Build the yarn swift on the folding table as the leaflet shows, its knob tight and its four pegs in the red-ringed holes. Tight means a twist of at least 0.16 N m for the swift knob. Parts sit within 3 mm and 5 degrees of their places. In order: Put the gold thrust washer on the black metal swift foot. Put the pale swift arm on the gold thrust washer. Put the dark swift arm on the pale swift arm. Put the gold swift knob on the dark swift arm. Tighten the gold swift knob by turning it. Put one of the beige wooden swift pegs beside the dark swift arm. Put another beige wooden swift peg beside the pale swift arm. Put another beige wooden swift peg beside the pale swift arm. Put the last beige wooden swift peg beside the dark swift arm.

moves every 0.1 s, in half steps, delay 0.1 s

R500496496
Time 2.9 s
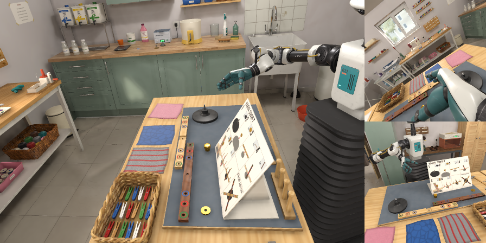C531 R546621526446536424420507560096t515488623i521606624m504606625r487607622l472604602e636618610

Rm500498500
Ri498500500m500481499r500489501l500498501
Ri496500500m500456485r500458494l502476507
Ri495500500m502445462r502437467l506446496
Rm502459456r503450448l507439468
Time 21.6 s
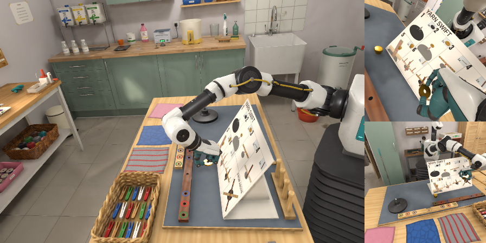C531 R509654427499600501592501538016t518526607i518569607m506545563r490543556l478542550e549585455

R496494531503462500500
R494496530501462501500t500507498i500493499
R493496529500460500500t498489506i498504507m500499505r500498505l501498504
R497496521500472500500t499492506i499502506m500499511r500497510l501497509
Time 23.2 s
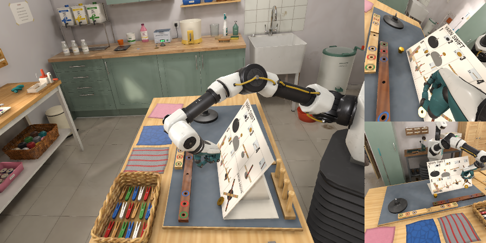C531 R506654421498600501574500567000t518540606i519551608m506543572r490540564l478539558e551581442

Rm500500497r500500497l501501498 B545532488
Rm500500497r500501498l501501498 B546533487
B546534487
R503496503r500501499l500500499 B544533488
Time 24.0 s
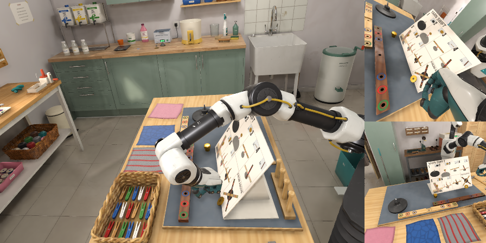C531 R503654388498600502579500562000t517540606i519551608m506544568r490541561l479540555e549581409

B520514494
B512509496
hold
Rt500501499
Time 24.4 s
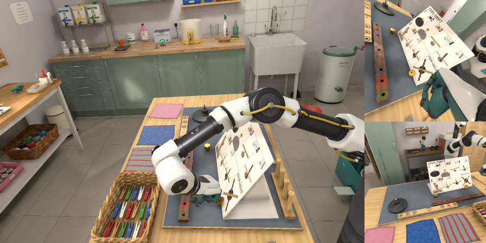C531 R502654381499600502580500560000t517540606i519551608m506544568r490541561l479540555e548581400

hold
hold
hold
hold
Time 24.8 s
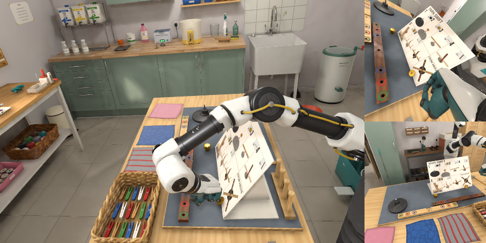C531 R502654382498600501580500560000t517539606i519551608m506543568r490541561l479540555e548581400

hold
hold
hold
E491500
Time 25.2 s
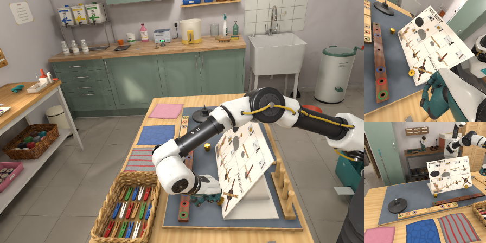C531 R502654382498600502580500560000t517539606i519551608m506543568r490541561l479540555e548581399

E469500
E437500
E404500
E378500
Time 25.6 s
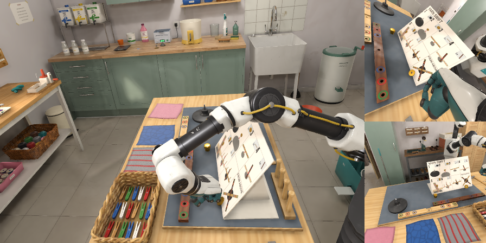C531 R502654382498600502580500560000t517539606i519551608m506543568r490541561l479540555e548581399

E361500
Ri500499499 E355500
E363500
E384500
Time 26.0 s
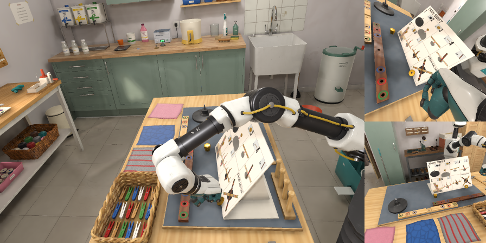C531 R502654382498600502580500560000t517539606i519551607m506543568r490541561l479540555e548581399

R504496499 E415500
E450500
hold
hold
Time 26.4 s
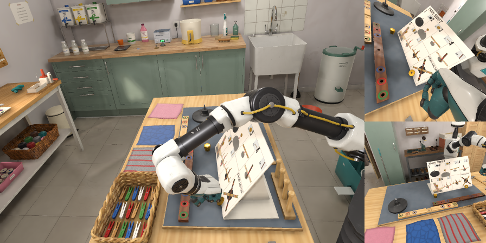C531 R502654382498600502580500560000t517539606i519551607m506543568r490541561l479540555e548581399

hold
hold
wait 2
R504502507495490498500
R506510515490480494500t499495503i499507501m500500501r500500501l500500501
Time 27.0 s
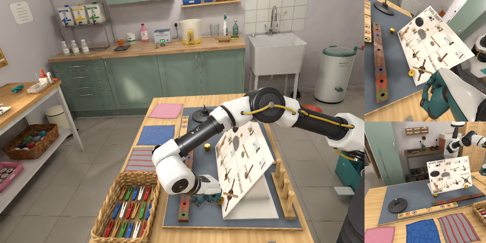C531 R502654382498600502580500560000t517539606i519551607m506543568r490541561l479540555e548581399

R508516523486474492500t498485502i498519501m500499503r500500502l500500502
R510520526485470490500t499478501i497523500m500500505
R509522529485466490500t499483500i498519499m500500505r500500502l500500502
R512524530487464489500t499490500m500501503r500500502l500500502
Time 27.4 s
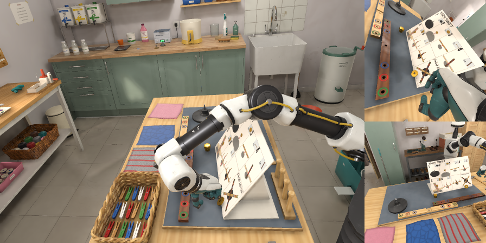C531 R503657385504600493569502572014t516526608i517568608m506543571r490541563l478540557e548582404

R513524532489464488500t499497499r500500502
R514524533490464485500
R515522535492466481500t501500499r500499501
R516522537494466481500r500499501l501499501
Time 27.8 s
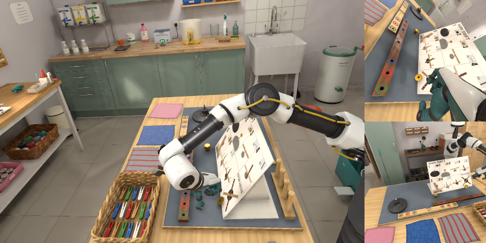C531 R505662391516598487549504587029t515517607i516577607m506544574r490541565l478540559e549583410

R517522539494466481500
R516524541496466480500
R514524542496468477500
R514526542497470474500
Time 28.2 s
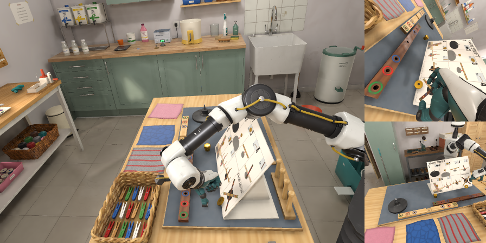C531 R508667399532594489528502596029t516517607i516577607m506544574r490540566l479539560e548587414

R514528538497474474500
R516528533497478474500
R516526521499484478500
R516522512499488482500
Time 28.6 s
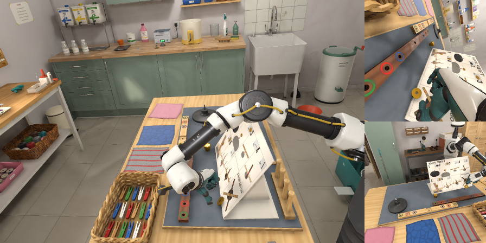C531 R510673407550586494510501599029t516517607i516577607m506544574r490540566l479539560e547591414

hold
R505502502
R504496500500500500500
hold
hold
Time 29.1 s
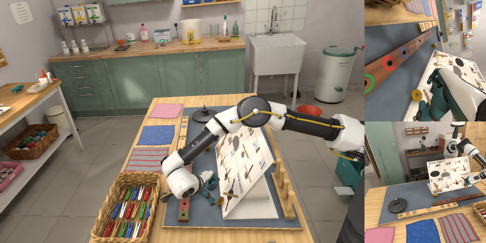C531 R512677409557582497505500600029t516517607i516577607m506544574r490540566l479539560e545594413

R517518498500506500500
R530536497500512500500
R536542499500512500500
R529532498500508500500
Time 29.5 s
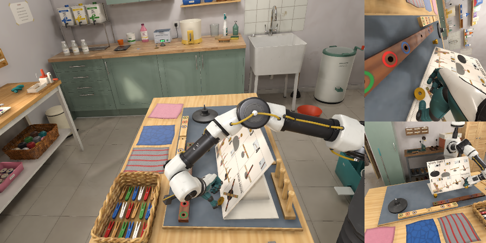C531 R516681408557582494510500600029t516517607i516577607m506544574r490540566l479539560e545595413

R522524499
R518518499
R511508499
hold
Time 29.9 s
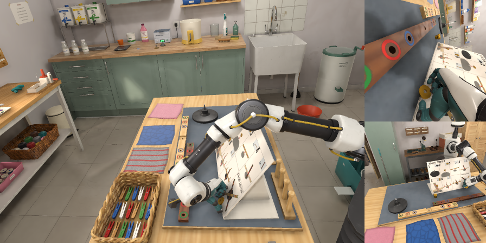C531 R519687408557582493512500599029t516517607i516577607m506544574r490540566l479539560e545597414

hold
Rt500505500i500495501
hold
hold
Rt501503499i501495500
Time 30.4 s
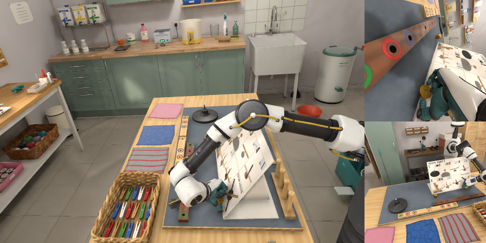C531 R519687408557582493512500599023t516521607i516573608m506544574r490540566l479539560e545597414

Rt501502500i501495500
Ri501495500
Rt500502500i499500500
Rt500502499i500497499
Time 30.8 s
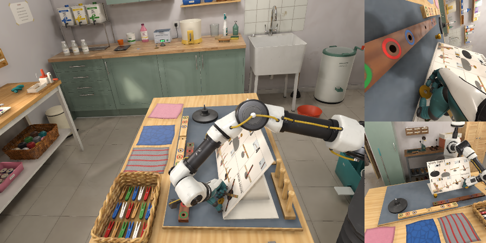C531 R519687408557582493512500599019t517523607i517569608m506544574r490540566l479539560e545597414

Rt500508497i501492496m500500497r500500498l500500498
Rt501513496i503486494r500500497
Rt501514496i502486494m500500497l501500497
Rt502515495i503485494m500500497r500500497
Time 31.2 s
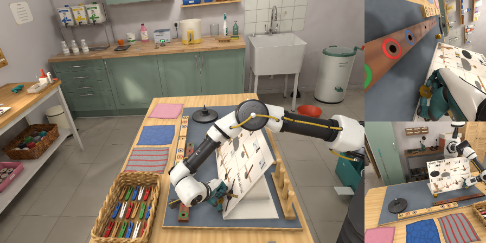C531 R519687408557582493512500599016t517525606i517567607m506544571r490540563l479539557e545597414

Rt501510497i502489496m500500497r500500497l501501497
Rt501508498i502490497m500500497
Rt500509497i501488495m500500497r500500497l500500498
Rt501511496i502487494m500500497l500500498
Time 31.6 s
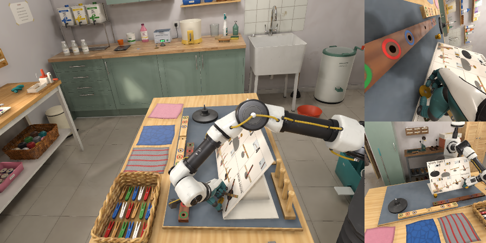C531 R519687408557582493512500599015t517525606i518568608m506544568r490540561l479540555e545597414

R498494501501500502500t501513495i503485493m500500497r500501497l500500498
R488486502t501514495i503484492m500500497l500501498
R477482504501500506500
R470482503501500515500t500508498i501487494m500501498r500501498l500501499
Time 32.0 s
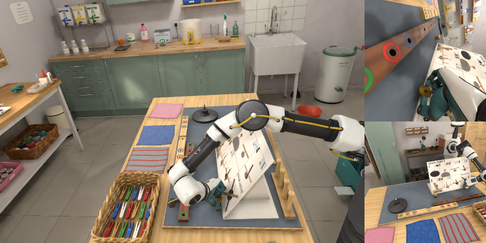C531 R517686408556582494512500599014t517527605i518568608m506544564r490541558l479540552e545597414

R465484503504500523500t500503500i501492496l500501499
R463484504504500528500r499501499
R468486504504500528500r499502499
R474488503503500521500
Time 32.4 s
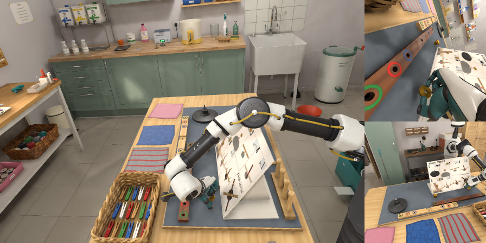C531 R509683409543590495512500599015t518526606i517568609m506545563r490542556l478541551e545595414

R483492502501500515500
hold
hold
hold
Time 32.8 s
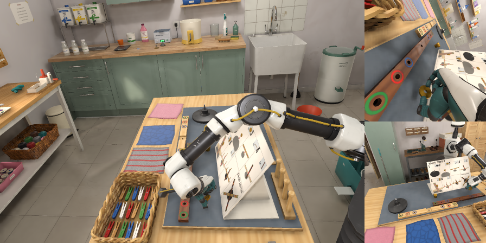C531 R506683409535593496512500599016t518526606i517568609m506545563r490543556l478541551e546594415

R504498500503500510500
R504500500503500519500
R507502501504500528500
R507504501504500532500
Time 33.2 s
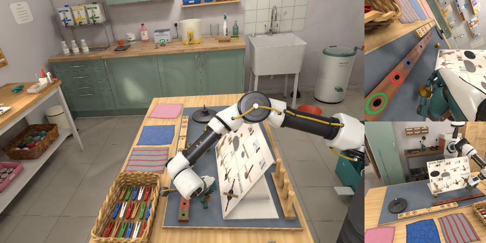C531 R506684409528596497512500599016t518526606i517568609m506545563r490543556l478541551e547593417

R504506500504500532500
R504506498505500529500
R504506498505500525500
R504504500503500519500
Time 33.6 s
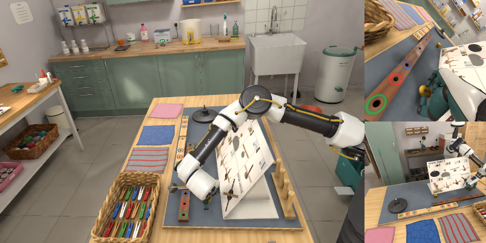C531 R505686409507600500512500599016t518526606i517568609m506545563r490543556l478541551e549592423

R503508501501500511500
R504512500t499503499i501493496
Rt500501500i501498499
R502500499t500499500i500501500
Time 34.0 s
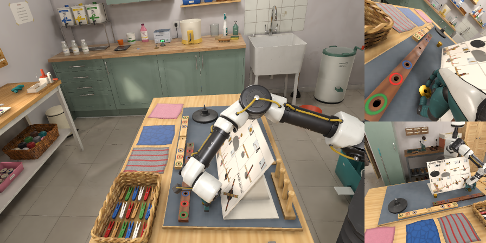C531 R505688409500600500512500599016t517526606i517568608m506545563r490543556l478541551e550592424

Rt500497500i500503500
R503496501t499494500i499505500
Rt498491500i499509499m500499505r500498504l500500503
Rt499494500i499507499m500499506r500499504l500499503
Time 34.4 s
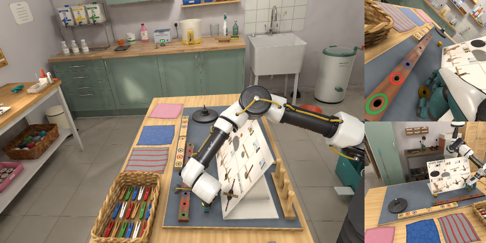C531 R505688409500600500512500599022t517521606i517572609m506545563r490543556l478541551e549592424

Rm500500506r500498507l501498506
Rt500499500i500501500m500500506r500500504l501499503
Rm500500505r500500504l500500503
Rr500500502l500500502
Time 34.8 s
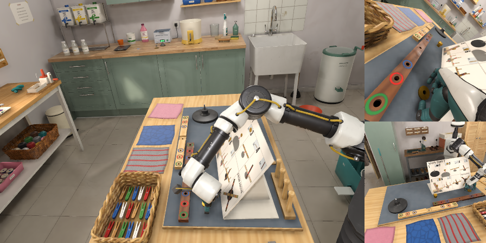C531 R505688409501600500512500599029t516517607i516578608m506544571r490541563l478540556e549592424

Ri500499500m500500502r500500502
hold
Rr500500501l501500501
R504498498r500499501
R504504498
R504506498r500499501l500499501
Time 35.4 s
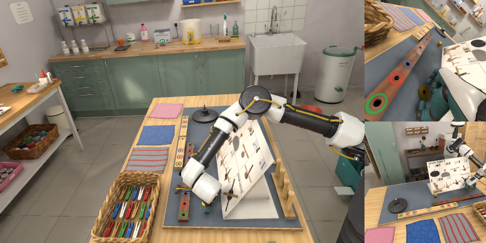C531 R505689409501600500512500599029t516517607i516577608m506544574r490541565l479540559e549592424

R503506501
R503502501
hold
hold
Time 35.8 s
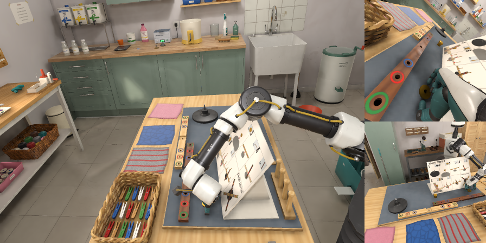C531 R505690409500600500512500599029t516517607i516577607m506544574r490540566l478539560e549592423

Rt501505500i501495500
R503502501
hold
Rt500503500i500495501
R502504499
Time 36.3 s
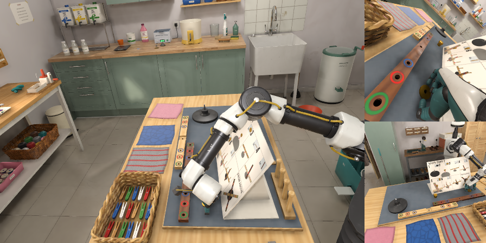C531 R505690409500600501512499599024t517520606i517574607m506544574r490540566l478539560e549592423

Rt500502500i500495501
Rt500502500
Rt501503500i501495500
Rt501504500
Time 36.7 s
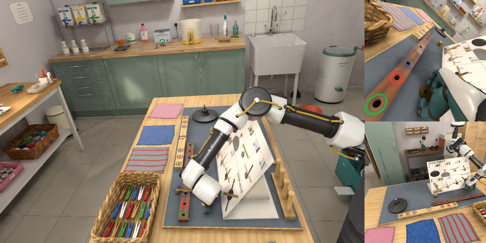C531 R505690409500600501512499599019t517523606i517570607m506544574r490540566l478539560e549592422

R504502498i501495500
R504502498t500499500i500500501
Rt500504498i500495498m500500499r500500499l500501499
R504504498t501510497i502489496m500500497r500500497l501500497
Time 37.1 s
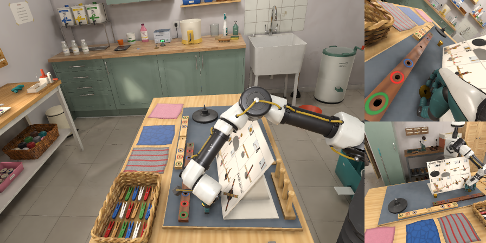C531 R505690409500600501512499599018t517524606i517569607m506544574r490540566l478539560e549593422

Rt501515495i502486494l501501497
R504502500500500500500m500500497r500500497
Rt502515495i503485494m500500497r500500497l501501497
R504504500m500500497
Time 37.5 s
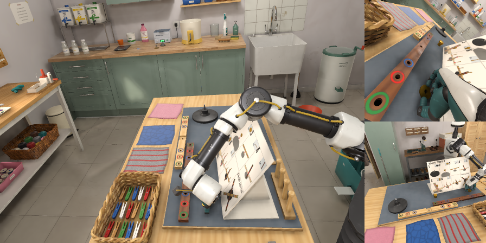C531 R505690409500600500512500599017t516525606i517569607m506544571r490540563l479540557e549593422

Rm500500497r500500497l500500498
Rm500500497r500501497l500500498
hold
Ri501485494m500500497r500501497l500501498
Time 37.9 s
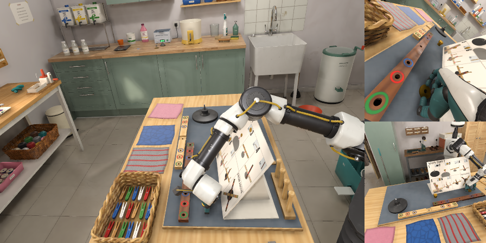C531 R505690409500600500512500599017t517525606i519569607m506544567r490540559l479540554e549593422

hold
R503504501
Rm500501498r500501499l500501499
hold
R503502501
R503494501r499502499
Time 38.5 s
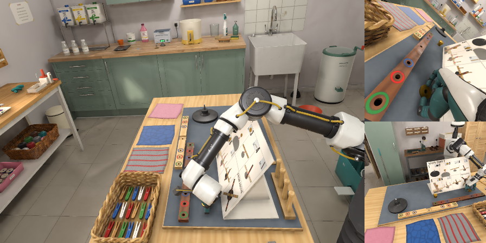C531 R505690409500600500512500599017t517525606i517569607m506545563r490542556l478542551e549593422

R503484501
R504476500
R504470500
R504468500
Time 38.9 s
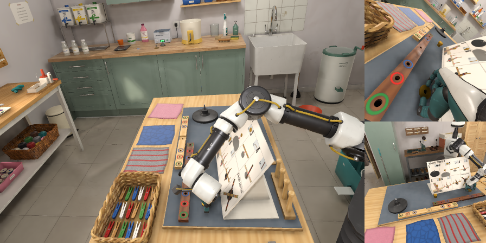C531 R505688409500600500512500599017t517524607i517568607m506545563r489543556l478542551e549592424

R504472500
R504482500
hold
hold
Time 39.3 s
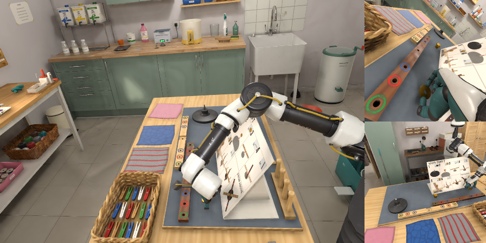C531 R505684409500600500512500599017t517524607i517568607m506545563r489543556l478542551e551591426

hold
R485470501501494502500
R467442502499484503500
R452418504499478503500
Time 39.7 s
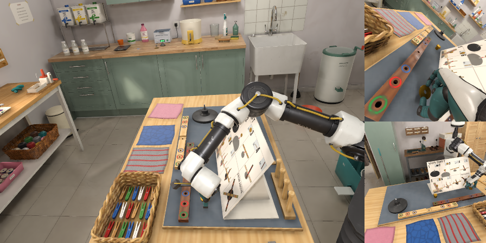C531 R503681409500600501509499600017t517524607i517568607m506545563r489543556l478542551e551591426

R448408506499474503500
R447406508502474504500
R453412510502476504500
R457430512501480502500
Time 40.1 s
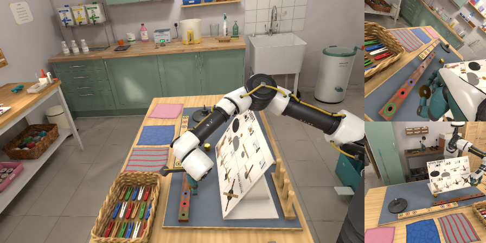C531 R492664410498600500492500600017t517524607i517568607m506545563r489543556l478542551e554586428

R463448511499484503500
R479472507499490503500
hold
hold
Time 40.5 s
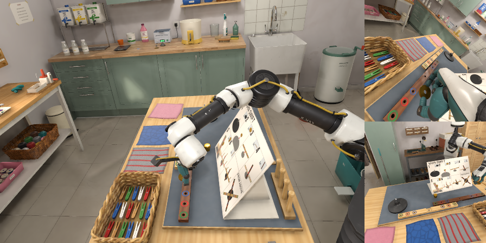C531 R486656412497600500483500599017t517524607i517568607m506545563r489543556l478542551e555583428

R503496501
R503496501
B499499500
B497497499
B495495497
Rt501516493 B492492496
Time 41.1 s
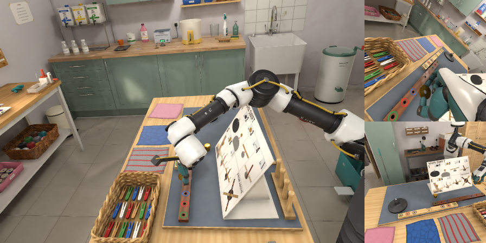C531 R486656412497600500483500599017t517524607i517568607m506545563r489543556l478542551e555583429

B489489494
B486486493
B483483491
B480481490
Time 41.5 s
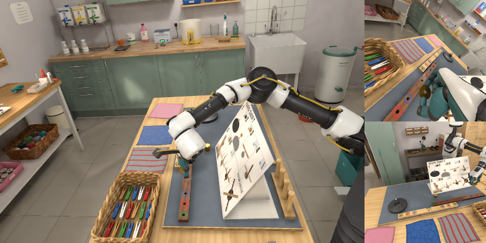C531 R486656422497600500485500599017t517525607i517568607m506545563r489543556l478542551e556583438

B478478489
B476477489
B474475487
B473473486
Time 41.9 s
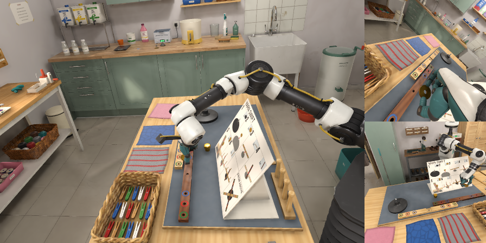C531 R488656441497600500488500599017t517525607i517568607m506545563r489543556l478542551e559583454

B471471485
B469470485
B468469484
B467468484
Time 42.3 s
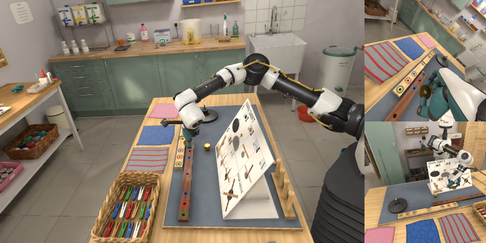C531 R491656466497600500492500600017t517525607i517568607m506545563r489543556l478542551e563583476

B467468483
B467468483
B467467483
B467467484
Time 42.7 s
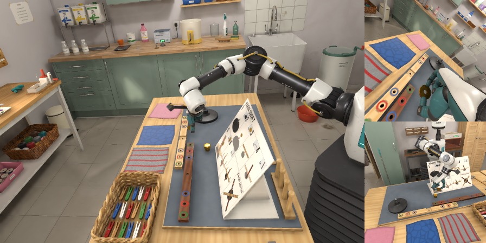C531 R497656495497600500497500600017t517525607i517568607m506545563r489543556l478542551e568583501

B467468484
B468469484
B468470484
B470471485
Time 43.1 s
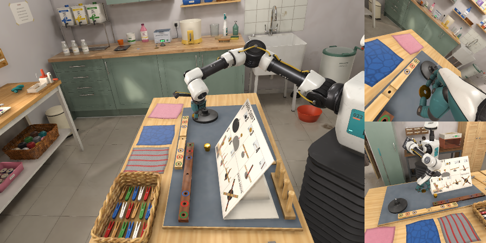C531 R503656523497600500502500600017t517525607i517568607m506545563r489543556l478542551e575583526

B472472486
B474474487
B476476488
B478478489
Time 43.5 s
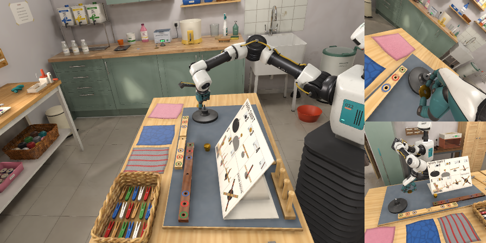C531 R511656548497600500507500600017t517525607i517568607m506545563r489543556l478542551e582583547

B480480490
B482483491
B485486492
B487488494
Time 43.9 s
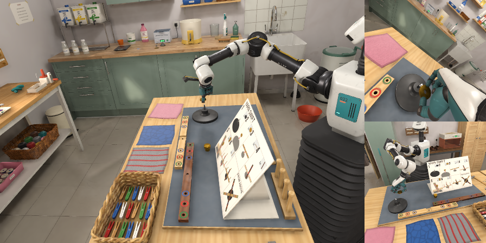C531 R516656565497600500510500600017t517525607i517568607m506545563r489543556l478542551e588582562

B491491496
B494493497
B497496498
hold
